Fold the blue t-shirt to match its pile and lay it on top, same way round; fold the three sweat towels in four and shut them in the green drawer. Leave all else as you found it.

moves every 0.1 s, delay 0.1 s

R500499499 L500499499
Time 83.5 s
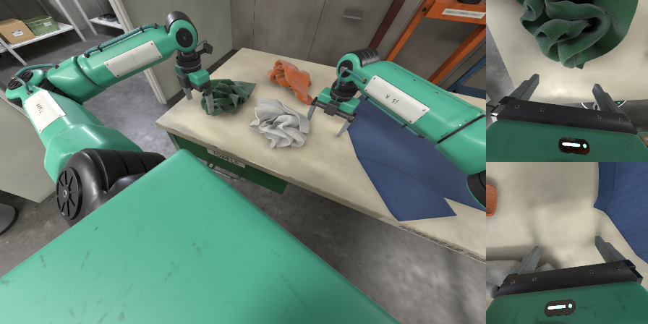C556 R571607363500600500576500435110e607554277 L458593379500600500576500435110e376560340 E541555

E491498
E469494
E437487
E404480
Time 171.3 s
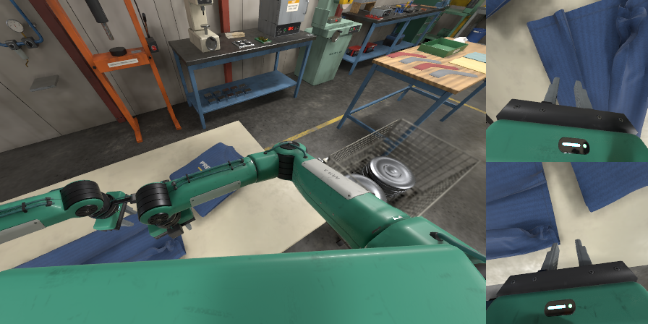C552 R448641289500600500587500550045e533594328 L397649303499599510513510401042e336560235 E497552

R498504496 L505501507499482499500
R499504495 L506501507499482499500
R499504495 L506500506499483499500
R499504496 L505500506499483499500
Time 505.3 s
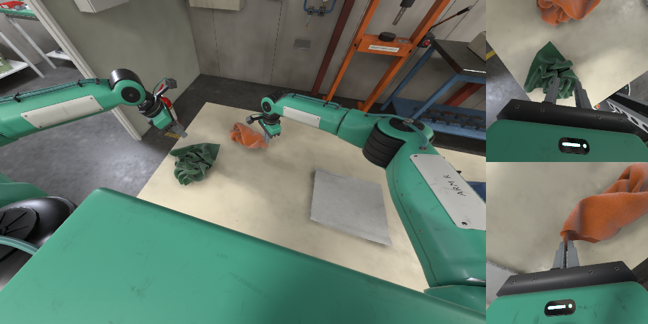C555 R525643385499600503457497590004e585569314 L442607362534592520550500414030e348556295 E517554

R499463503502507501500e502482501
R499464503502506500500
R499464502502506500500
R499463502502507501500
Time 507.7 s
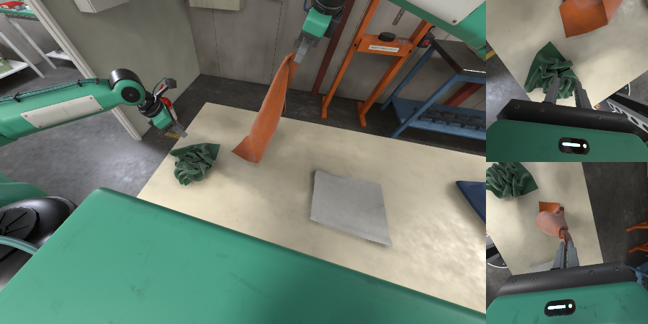C555 R537551379489594533542474587004e609524300 L442607362534592520550500414030e348556295 E517554

R509471494501512508500
R509471494501512508500
R509471493501512507500
R509470493501512507500
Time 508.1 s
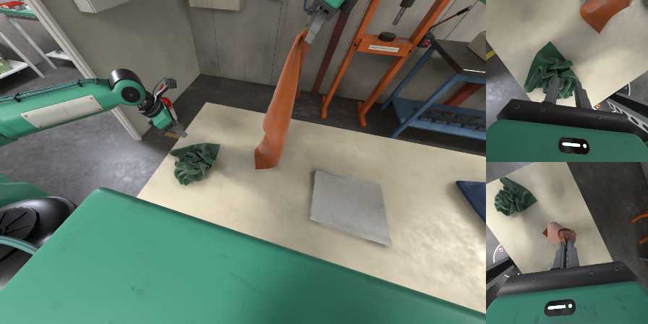C555 R541539377485592537560479577004e612520296 L442607362534592520550500414030e348556295 E517554

R509470493501512507500
R509471494501512507500e503488491
R510470494501512507500
R510470493501512507500
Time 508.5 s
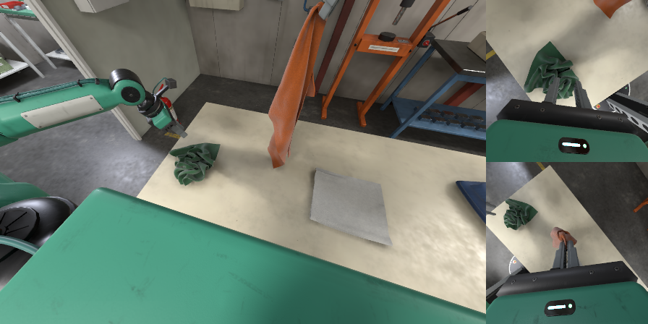C555 R545526375483590541575485565004e614515292 L442607362534592520550500414030e348556295 E517554

R509473494501511507500
R506483496501507504500
hold
hold
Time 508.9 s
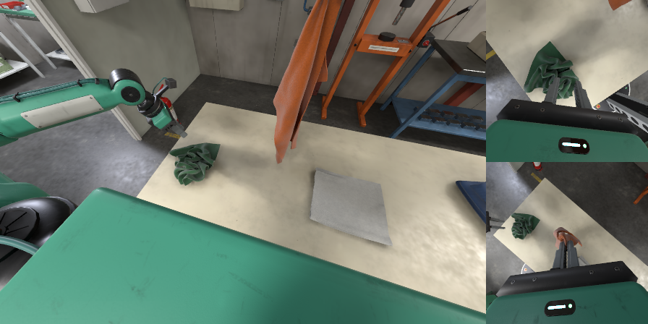C555 R547517374481588544583490554004e615511289 L442607362534592520550500414030e348556296 E517554

hold
hold
hold
hold
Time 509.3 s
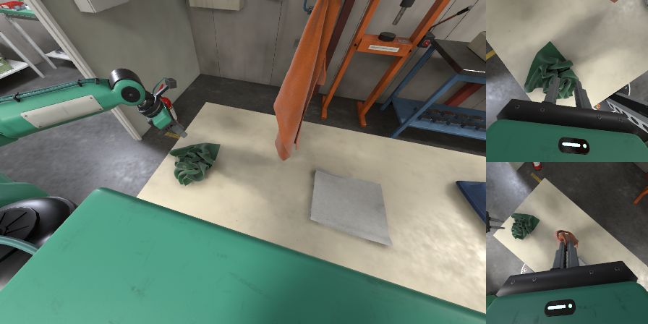C555 R547517374481588544583490554004e615511289 L442607362534592520550500414030e348556295 E517554

R502499498
hold
hold
hold
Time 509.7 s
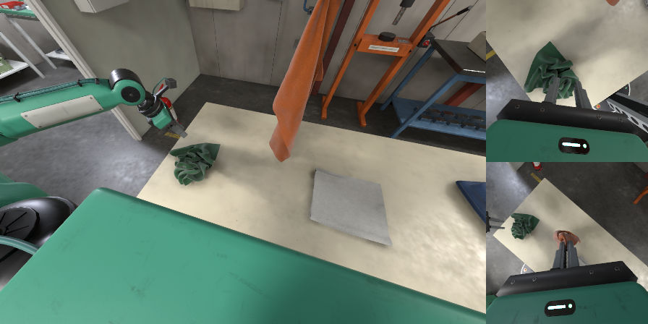C555 R547517374481588544583490554004e615511289 L442607362534592520550500414030e348556295 E517554

hold
hold
hold
hold
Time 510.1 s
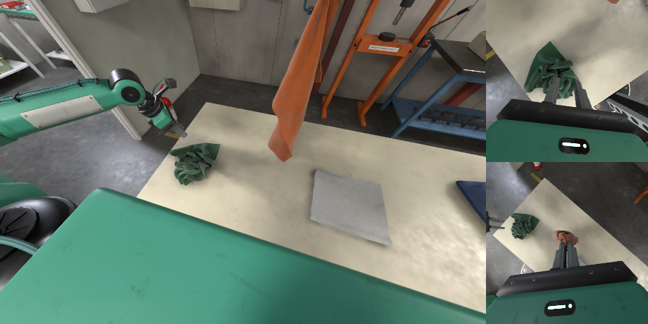C555 R547517374481588544583490554004e615511289 L442607362534592520550500414030e348556295 E517554

hold
hold
hold
hold
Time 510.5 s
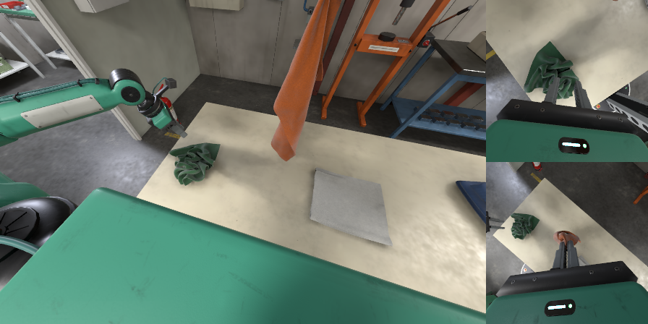C555 R548517374481588544583490554004e615511289 L442607362534592520550500414030e348556295 E517554

hold
hold
hold
hold
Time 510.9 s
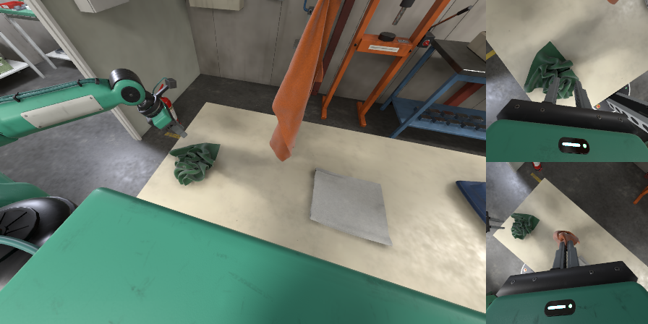C555 R548517374481588544583490554004e615511289 L442607362534592520550500414030e348556295 E517554

hold
hold
hold
hold
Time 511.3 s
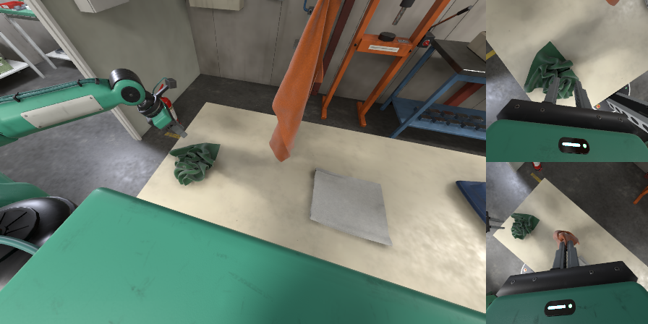C555 R547517374481588544583490554004e615511289 L442607362534592520550500414030e348556295 E517554

hold
hold
hold
hold
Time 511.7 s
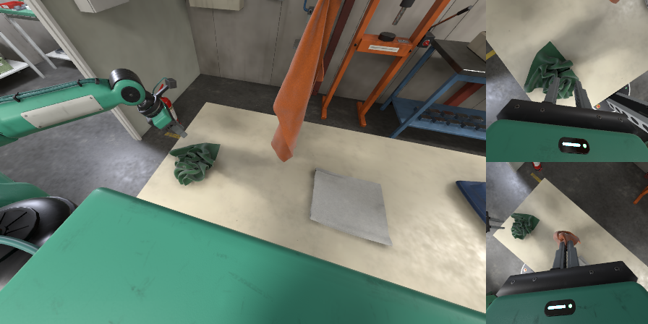C555 R547517374481588544583490554004e615511289 L442607362534592520550500414030e348556295 E517554

hold
hold
hold
hold
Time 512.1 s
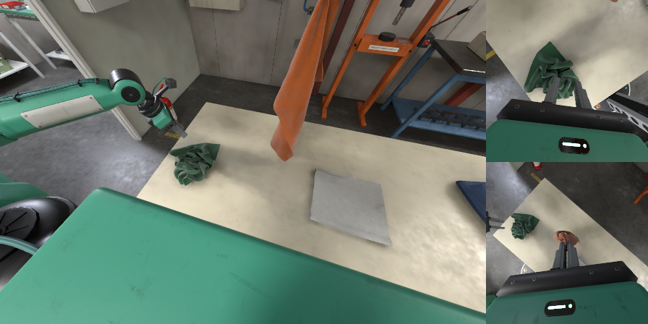C555 R547517374481588544583490554004e615511289 L442607362534592520550500414030e348556295 E517554

hold
hold
hold
hold
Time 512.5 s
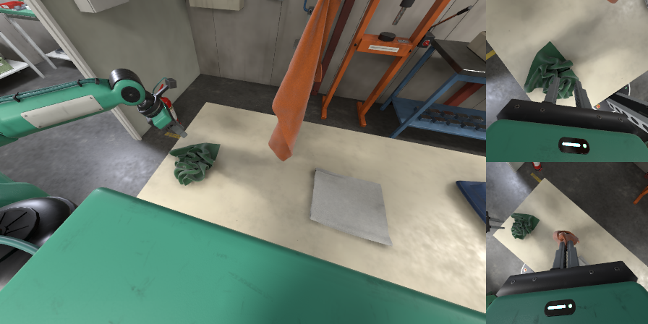C555 R547517374481588544583490554004e615511289 L442607362534592520550500414030e348556295 E517554

hold
hold
hold
hold
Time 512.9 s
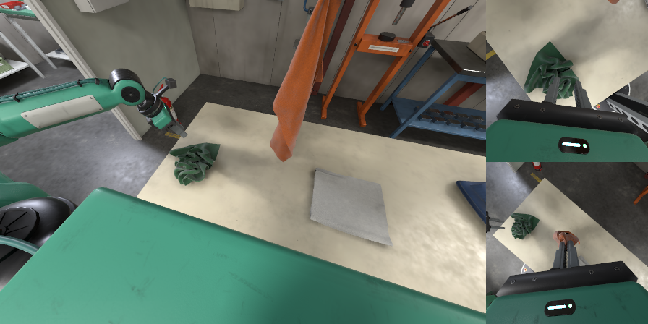C555 R547517374481588544583490554004e615511289 L442607362534592520550500414030e348556295 E517554

hold
hold
hold
hold
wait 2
